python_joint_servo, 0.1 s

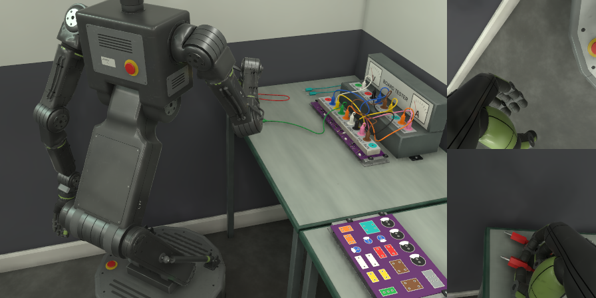R joints 23 13 -26 91 29 -66 14, 516 -64 801, -8 27 -96, 96 29 0, 1, tips 18 35 105, 19 57 107, 6 45 63, -10 42 56, -22 42 51. L joints -33 11 -1 44 9 -29 37, -161 304 438, -69 -32 -65, -40 -58 71, 36, tips 15 -21 124, 21 -72 126, 4 -73 125, -12 -73 122, -27 -75 109. Torso joints 446. Base. Camera -963 -862 1668, 72 42 -55, 50 -87 -1
right.servo_j([0.394, 0.227, -0.452, 1.584, 0.512, -1.159, 0.249])
right.gripper.move(0.001)
right.move_thumb(0.018, 0.035, 0.105)
right.move_index(0.019, 0.057, 0.107)
right.move_middle(0.006, 0.045, 0.063)
right.move_ring(-0.010, 0.042, 0.056)
right.move_little(-0.022, 0.042, 0.051)
left.servo_j([-0.581, 0.189, -0.024, 0.768, 0.165, -0.506, 0.652])
left.gripper.move(0.036)
left.move_thumb(0.015, -0.021, 0.124)
left.move_index(0.021, -0.072, 0.126)
left.move_middle(0.004, -0.073, 0.125)
left.move_ring(-0.012, -0.073, 0.122)
left.move_little(-0.027, -0.075, 0.109)
torso.move(0.446)
base.move(0.000, 0.000, 0.000)

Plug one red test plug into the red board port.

right.servo_j([0.428, 0.250, -0.452, 1.643, 0.493, -1.239, 0.268])
right.gripper.move(0.000)
right.move_thumb(0.019, 0.041, 0.102)
right.move_index(0.020, 0.051, 0.104)
right.move_middle(0.006, 0.045, 0.062)
right.move_ring(-0.010, 0.043, 0.056)
right.move_little(-0.022, 0.042, 0.050)
left.gripper.move(0.037)
left.move_thumb(0.015, -0.021, 0.125)
left.move_little(-0.027, -0.076, 0.110)
